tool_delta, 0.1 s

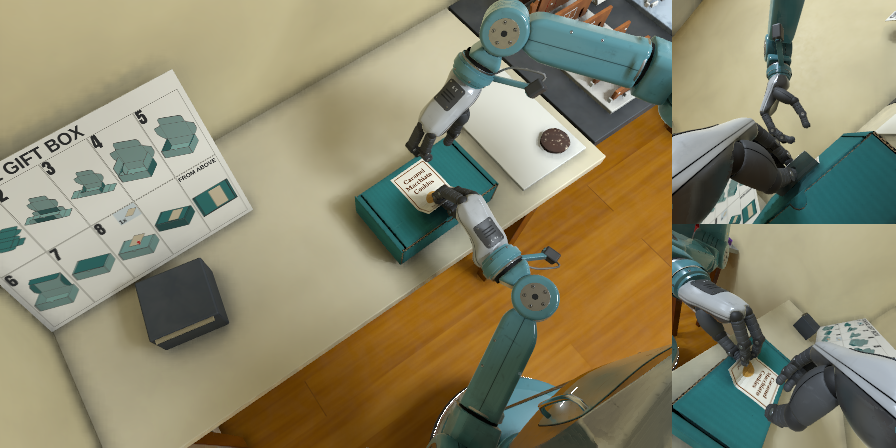R 124 766 485, 0 100 0, -84 0 -55, 30, tips 15 24 124, 21 69 126, 4 69 125. L 136 808 404, -45 61 65, 35 79 -50, 0, tips 16 -40 124, 21 -52 125, 5 -53 124. Base. Camera 900, -6 91 41, 100 6 0

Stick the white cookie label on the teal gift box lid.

R490530520500499496501t500500500i500499499m500500500 L500500500500500500501t501495499i499504499m500502499 B500500500
